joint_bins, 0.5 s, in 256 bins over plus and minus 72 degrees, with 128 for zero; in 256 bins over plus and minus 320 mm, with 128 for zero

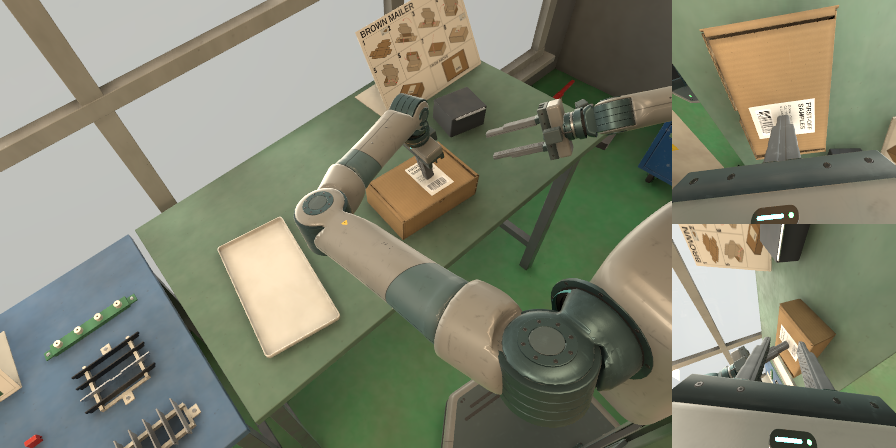R joints 51 69 -76 131 26 -27 -23, 572 -199 1014, 65 60 -47, -57 -2 -82, 50. L joints 76 15 -85 84 82 -75 -21, 644 -46 944, 1 -26 -97, 100 4 0, 0. Torso joints 791. Base. Camera 21 477 1869, 55 -21 -81, -51 -85 -13

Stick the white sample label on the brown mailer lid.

128 128 128 127 129 129 127 100 125 130 127 138 123 129 136 0 128 128 128 128
